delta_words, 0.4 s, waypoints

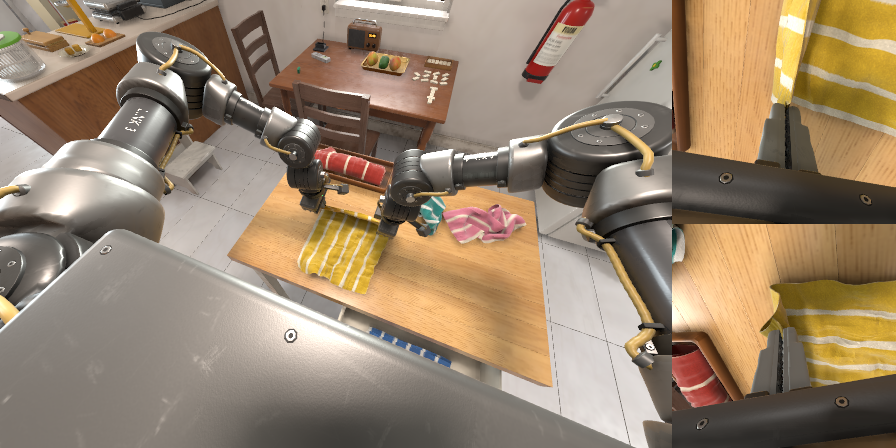R 155 584 371, 6 94 33, -36 33 -87, 2. L -46 583 451, 13 94 31, -35 33 -88, 2. Base. Camera 1518, 0 84 54, 100 0 0

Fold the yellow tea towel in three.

R left 15 down 26 near 36 tipaway 2 tipright 4 close 2 L left 15 down 27 near 37 tipaway 3 tipright 1 close 2 B500500500
